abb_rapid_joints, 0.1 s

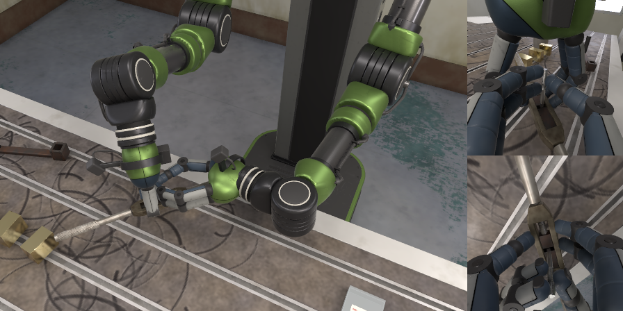R joints -8 32 81 21 -80 148, 692 -97 913, 0 -1 -100, -74 -67 1, 22, tips 0 -20 144, 12 18 146, -12 21 146. L joints -8 29 60 85 -95 2, 675 -82 952, 46 -88 -11, -88 -47 0, 2, tips 0 9 145, 12 -10 146, -12 -10 146. Torso joints 592. Camera 1023 231 1533, -60 -30 -75, -44 90 0
T_ROB_R: MoveAbsJ [-8.0,32.3,81.2,21.2,-79.6,148.3], vmax, fine, tool0;
T_ROB_R: g_MoveTo 22.0;
T_ROB_R: Set_thumb [0.0,-19.6,144.3];
T_ROB_R: Set_index [11.5,17.6,146.2];
T_ROB_R: Set_middle [-11.5,21.4,145.8];
T_ROB_L: MoveAbsJ [-7.6,28.9,59.8,85.2,-94.6,2.3], vmax, fine, tool0;
T_ROB_L: g_MoveTo 1.5;
T_ROB_L: Set_thumb [0.0,8.5,145.2];
T_ROB_L: Set_index [11.5,-10.1,145.8];
T_ROB_L: Set_middle [-11.5,-10.1,146.1];
Set_torso [592.0];

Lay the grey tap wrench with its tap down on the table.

T_ROB_R: MoveAbsJ [-8.0,32.4,81.3,21.2,-79.7,148.3], vmax, fine, tool0;
T_ROB_R: g_MoveTo 7.3;
T_ROB_R: Set_thumb [0.0,8.7,131.1];
T_ROB_R: Set_index [11.5,-7.2,134.3];
T_ROB_R: Set_middle [-11.5,-3.4,135.0];
T_ROB_L: MoveAbsJ [-7.7,28.9,59.4,85.2,-94.5,1.9], vmax, fine, tool0;
T_ROB_L: g_MoveTo 0.0;
T_ROB_L: Set_thumb [0.0,3.7,143.7];
T_ROB_L: Set_index [11.5,-5.4,143.8];
T_ROB_L: Set_middle [-11.5,-4.8,144.2];
